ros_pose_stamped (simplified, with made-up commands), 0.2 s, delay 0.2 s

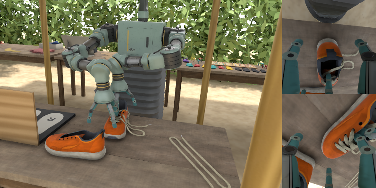R 551 -38 73, 0 11 -99, -26 96 10, 142, tips 0 -82 146, 68 39 148, -71 41 147. L 379 -25 74, 0 10 -99, -58 81 8, 142, tips 0 81 146, 71 -41 147, -69 -41 147. Base. Camera 1478 314 535, -93 -19 -32, -22 97 5
right_pose: {position: {x: 0.5513, y: -0.0379, z: 0.0734}, orientation: {x: -0.129, y: 0.990, z: 0.052, w: 0.007}}
right_gripper: {position: 0.1421}
right_thumb: {thumb_x: 0.0000, thumb_y: -0.0822, thumb_z: 0.1462}
right_index: {index_x: 0.0679, index_y: 0.0394, index_z: 0.1476}
right_middle: {middle_x: -0.0705, middle_y: 0.0406, middle_z: 0.1465}
left_pose: {position: {x: 0.3786, y: -0.0249, z: 0.0743}, orientation: {x: -0.301, y: 0.952, z: 0.050, w: 0.017}}
left_gripper: {position: 0.1421}
left_thumb: {thumb_x: 0.0000, thumb_y: 0.0815, thumb_z: 0.1464}
left_index: {index_x: 0.0712, index_y: -0.0409, index_z: 0.1467}
left_middle: {middle_x: -0.0687, middle_y: -0.0411, middle_z: 0.1473}
base: {forward: 0.0000, left: 0.0000, turn_left: 0.000}

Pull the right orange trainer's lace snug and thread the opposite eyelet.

right_pose: {position: {x: 0.5491, y: -0.0384, z: 0.0922}, orientation: {x: -0.134, y: 0.990, z: 0.048, w: 0.006}}
right_thumb: {thumb_x: 0.0000, thumb_y: -0.0823, thumb_z: 0.1461}
right_index: {index_x: 0.0842, index_y: 0.0442, index_z: 0.1404}
right_middle: {middle_x: -0.0708, middle_y: 0.0408, middle_z: 0.1466}
left_pose: {position: {x: 0.3806, y: -0.0258, z: 0.0934}, orientation: {x: -0.301, y: 0.952, z: 0.043, w: 0.020}}
left_index: {index_x: 0.0715, index_y: -0.0410, index_z: 0.1469}
left_middle: {middle_x: -0.0815, middle_y: -0.0468, middle_z: 0.1404}
base: {forward: -0.0002, left: 0.0001, turn_left: 0.000}
